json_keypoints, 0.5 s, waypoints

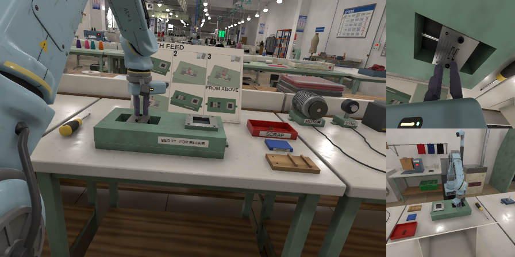R 613 -14 77, 0 0 -100, -57 82 0, 15. Base. Camera -56 -173 298, 93 -1 -36, 3 -100 8
{"arm": {"points": [613.0, -14.2, 197.1, 623.4, -28.2, 77.1, 603.1, 0.9, 77.2]}, "base": [0.0, 0.0, 0.000]}

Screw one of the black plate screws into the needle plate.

{"arm": {"points": [610.1, -20.8, 197.7, 627.8, -17.4, 77.7, 592.9, -23.6, 77.6]}}
